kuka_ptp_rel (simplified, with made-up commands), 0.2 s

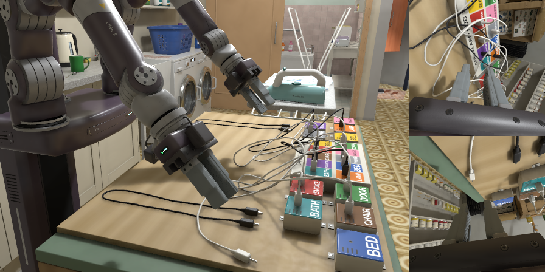R joints 22 5 56 76 -75 -7 68, 569 -367 117, 69 -15 -70, 21 98 0, 26. L joints -13 6 36 96 -31 -8 -72, 564 58 162, 70 -23 -67, 58 -36 73, 26. Torso joints 680. Base. Camera 701 -860 390, -30 90 -32, 95 32 0

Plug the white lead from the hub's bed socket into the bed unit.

R: PTP_REL {A1 -0.32, A2 0.54, A3 5.63, A4 -6.04, A5 2.38, A6 0.82, A7 -1.41}
L: PTP_REL {A1 7.28, A2 0.27, A3 -3.41, A4 7.03, A5 1.03, A6 -5.79, A7 12.54}
SET_torso({t1 1.9})
